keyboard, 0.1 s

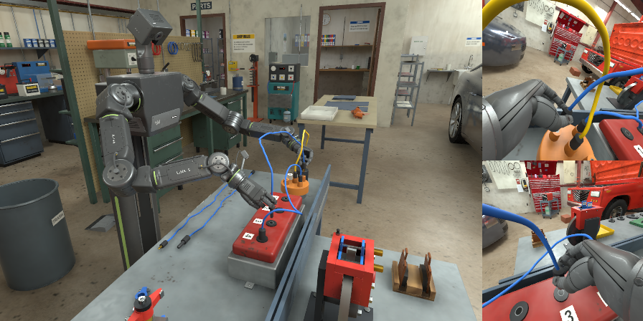R 85 453 842, 61 73 31, 46 0 -89, 11, tips 12 26 104, 20 51 104, 5 50 104, -9 36 47, -19 35 43. L 262 467 1214, -26 48 -84, -96 0 29, 4, tips 13 -27 104, 13 -51 105, 5 -38 53, -9 -36 47, -18 -35 43. Base. Camera 647, -1 35 94, 100 2 0

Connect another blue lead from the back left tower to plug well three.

R> f1 x11 L> f4 x4
